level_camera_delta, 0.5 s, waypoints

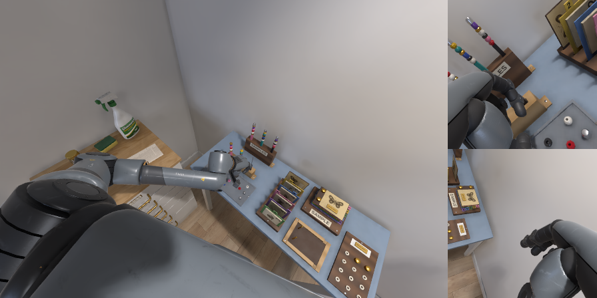R 708 197 -139, 1 96 -28, 13 28 95, 96, tips 17 -13 122, 29 106 123, 6 107 125, -18 107 121. L 73 647 345, -1 100 1, -76 0 -65, 11, tips 17 -27 108, 26 -65 109, 6 -44 75, -13 -40 67. Base. Head 22 53. Camera 1558, 0 80 60, 100 0 0

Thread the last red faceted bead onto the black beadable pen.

R500500500t500500500i500500500m500500500r500500500 L504579477500474500501t500500500i500500500m500500500r500500500 B500500500 E500500
